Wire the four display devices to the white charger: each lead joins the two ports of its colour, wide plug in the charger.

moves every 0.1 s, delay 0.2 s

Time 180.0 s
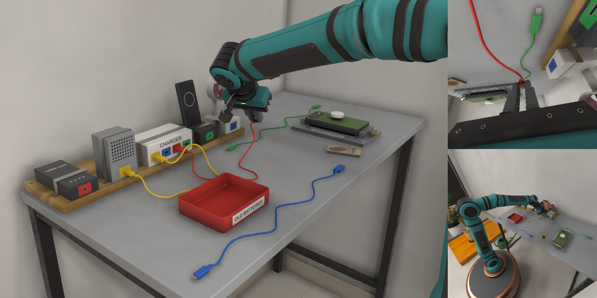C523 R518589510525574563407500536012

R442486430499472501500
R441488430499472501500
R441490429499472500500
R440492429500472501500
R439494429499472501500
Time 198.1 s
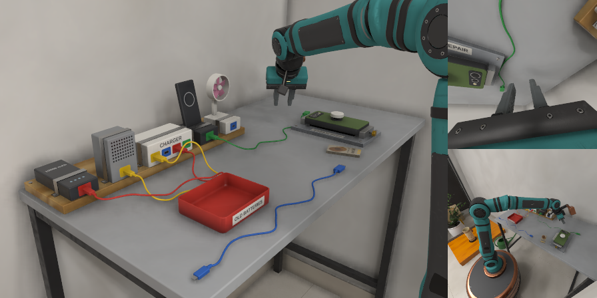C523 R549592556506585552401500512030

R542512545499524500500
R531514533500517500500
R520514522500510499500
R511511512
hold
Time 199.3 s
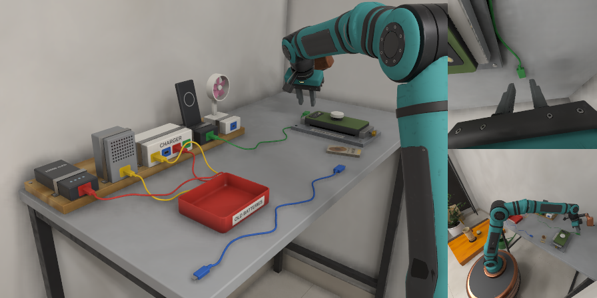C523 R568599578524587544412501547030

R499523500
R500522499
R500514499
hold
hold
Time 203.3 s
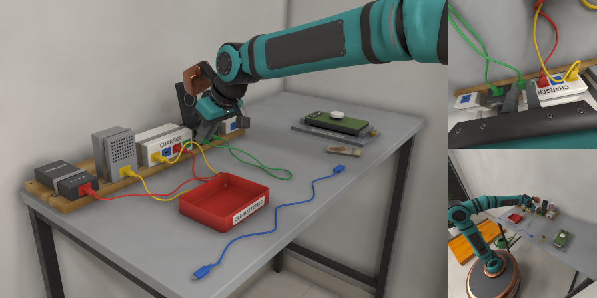C523 R484596483461586533435500424016

hold
hold
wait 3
R499500500
R498501501
R497501502
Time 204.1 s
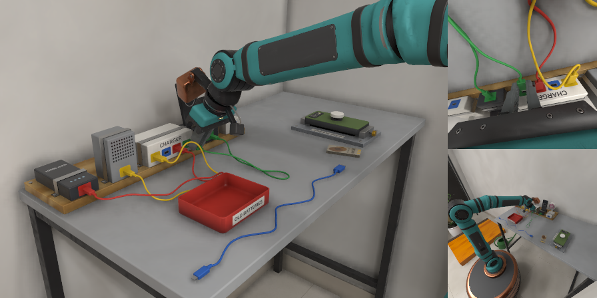C523 R482598483461586532436500423016

R497500503
R497499503
R496498503
R496499503
R494499504
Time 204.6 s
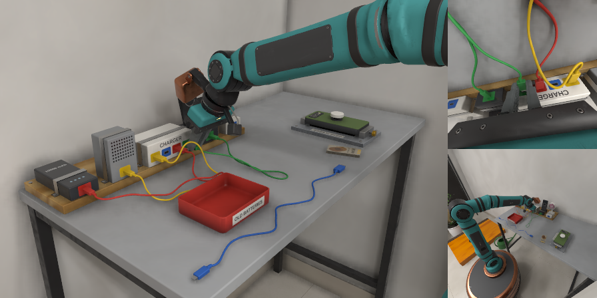C523 R481598484461586532436500423016

R493499505
R492499506
hold
hold
hold
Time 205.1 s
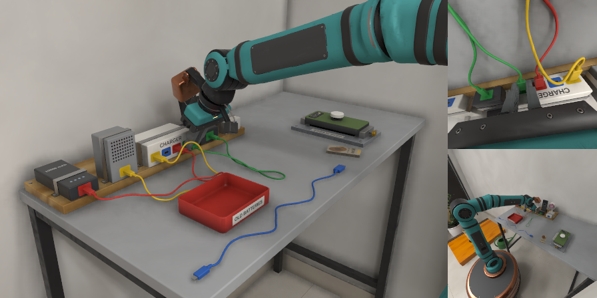C523 R480598485462587531436500423016

R499500501
R502500498
hold
hold
R502499498
hold
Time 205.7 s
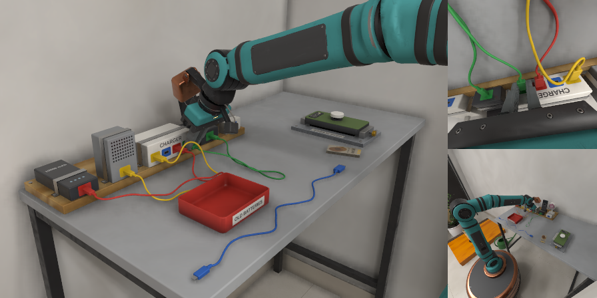C523 R480598485461586532436500423016

hold
R501499499500500499510
R501499499500500499507
hold
hold
hold
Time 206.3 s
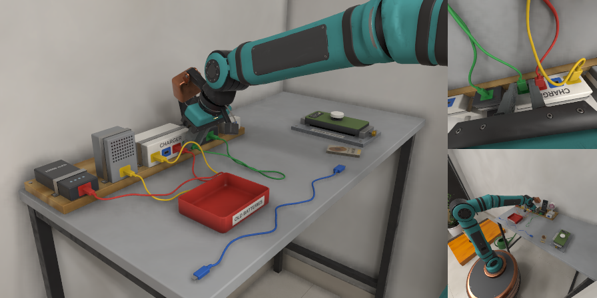C523 R480598485461586533436500423023

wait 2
R503490497
R505480494500500500503
R510467489500499501500
R513459482500495501500
R515455466501486502500
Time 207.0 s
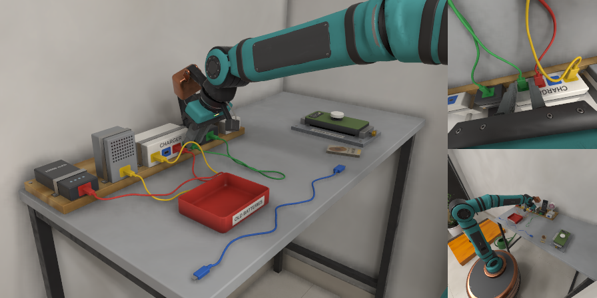C523 R481594484461586532436500423026

R516457448502475503500
R514465431503467504500
R511476420503463505500
R507487413502462506500
R506496410501462506500
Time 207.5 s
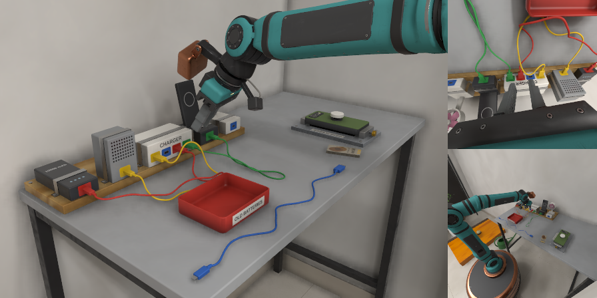C523 R487579464449584520463501407026

R505502409500461507500
R505506408499461507500
R505509408498461506500
R505512409497461506500
R505515409497461506500
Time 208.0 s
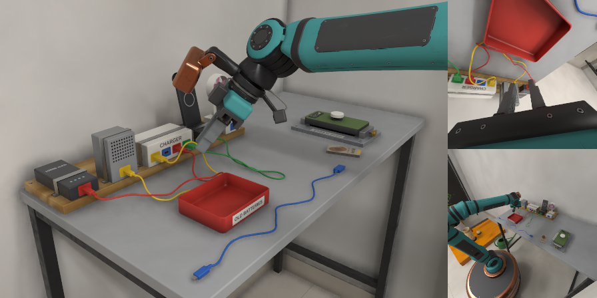C523 R489579428439579491515501401026

R506518411496461506500
R506521415496462505500
R507524421495465504500
R506527433496470503500
R505529446496477502500
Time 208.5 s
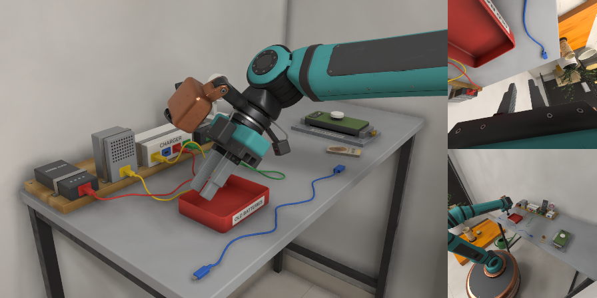C523 R491587394447574458562501422026

R504530464497486501500
R502528479
R502520490499497500500
R501511496
hold
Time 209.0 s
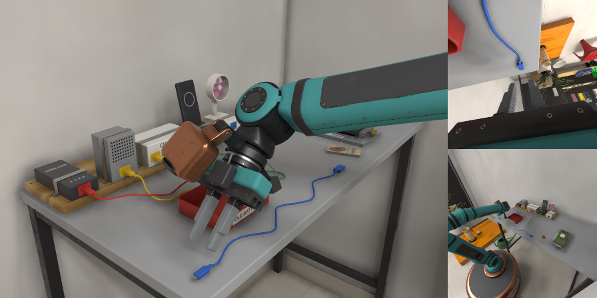C523 R492598379455571446577500436026

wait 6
R502499500
hold
hold
R501499500
hold
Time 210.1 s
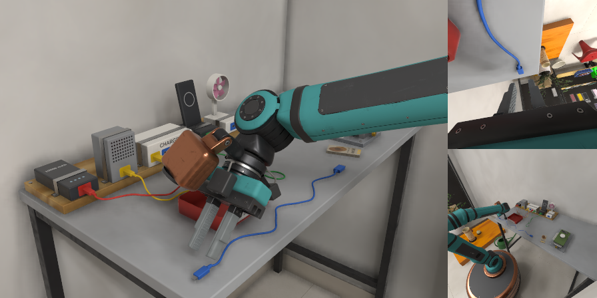C523 R492599379456571445577499436026

hold
R501509499500500501500
R501518499
R501524499
R501522499
R501514499
R501507499
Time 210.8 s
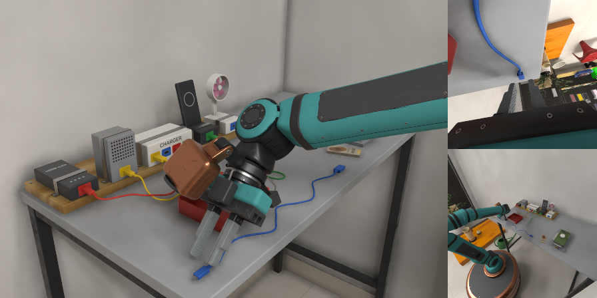C523 R492605379455571445577500436026

hold
R501500500500500500474
hold
hold
hold
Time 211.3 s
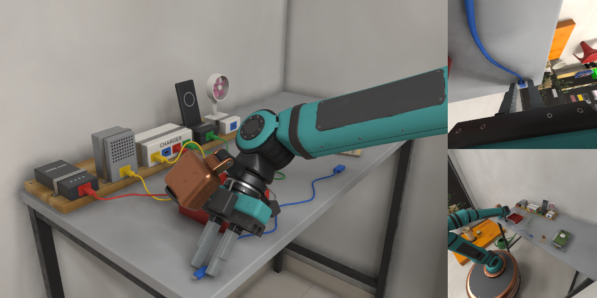C523 R492607379455571445577500437012

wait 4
R500489501500501500500
R500476503500503500500
R502459513500509500500
R505448526500515501500
R508447547501521501500
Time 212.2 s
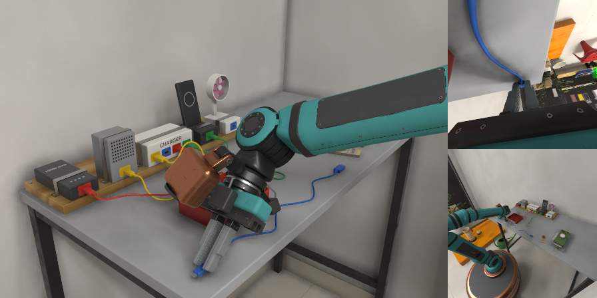C523 R492603380454571446576500435012

R511452565501525500500
R514462578500527500500
R515469585500528500500
R516477589500528500500
R517482591501528500500
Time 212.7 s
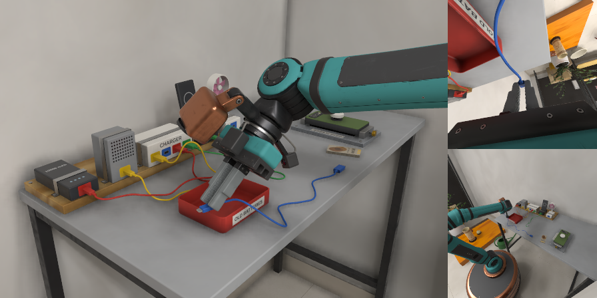C523 R495585401440570462554500416012

R517486592501528500500
R518489593501528500500
R518492594501528500500
R518494594501528500500
R518497594501528500500
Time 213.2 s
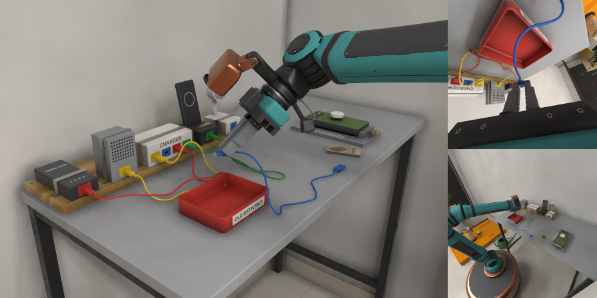C523 R502578437430570487518499402012

R518499594501528500500
R518503595501528500500
R518505595501528500500
R517510594501528500500
R516515592501528500500
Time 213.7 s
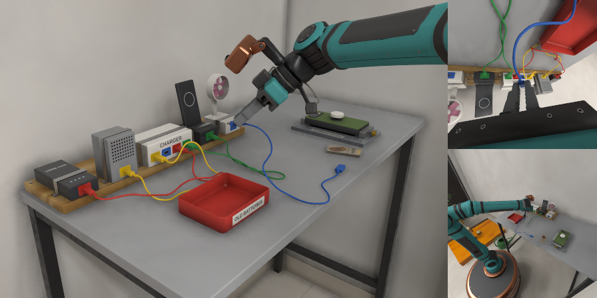C523 R508578475430570513481499402012

R513522586501527500500
R510530576501525500500
R504536560501522500500
R500539543501517499500
R497537526501512499500
